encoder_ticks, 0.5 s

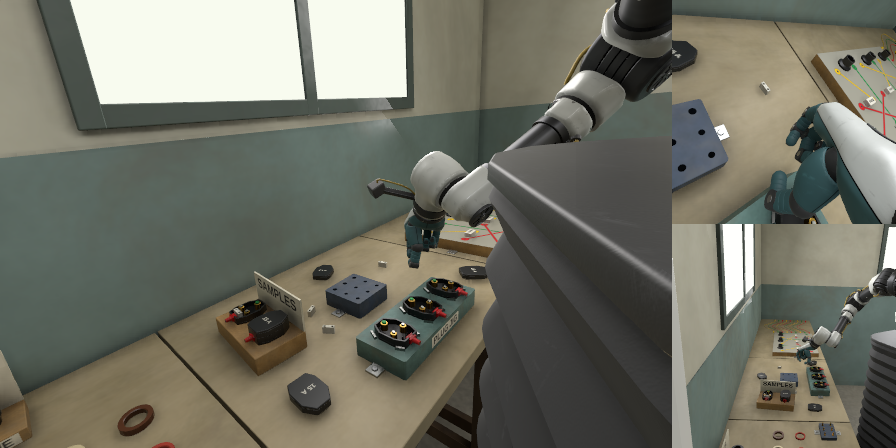R joints -49 57 113 4 -66 128, 212 -512 74, 12 7 -99, 11 -99 -6, 19, tips 17 23 107, 17 71 108, 6 43 74, -10 40 65, -21 38 58. Torso joints 455. Base. Camera 186 134 375, 26 -92 -30, -97 -24 -9
1493,2701,3334,2089,1295,3509,19,17,23,107,17,71,108,6,43,74,-10,40,65,-21,38,58,455,0,0,2048

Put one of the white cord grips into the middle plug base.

1648,2670,3168,2138,1496,3079,20,18,22,106,17,72,107,6,43,74,-10,40,66,-21,38,58,455,0,0,2048
